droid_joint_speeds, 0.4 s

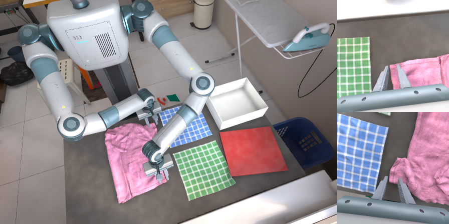R joints 70 -6 -108 102 -113 80 -72, 361 153 29, 0 0 -100, 10 -99 0, 36. L joints 71 25 -95 84 61 -72 71, 686 131 31, 21 2 -98, 10 -99 0, 28. Torso joints 719. Base. Camera 948 153 1048, -53 9 -85, 28 96 -7

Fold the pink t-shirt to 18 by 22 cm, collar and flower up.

[-0.04, 0.00, -0.04, -0.05, -0.04, -0.04, -0.02, 0.72, -0.05, -0.02, -0.01, -0.06, -0.03, 0.04, -0.02, 0.78, 0.000, 0.000, 0.000, 0.000]
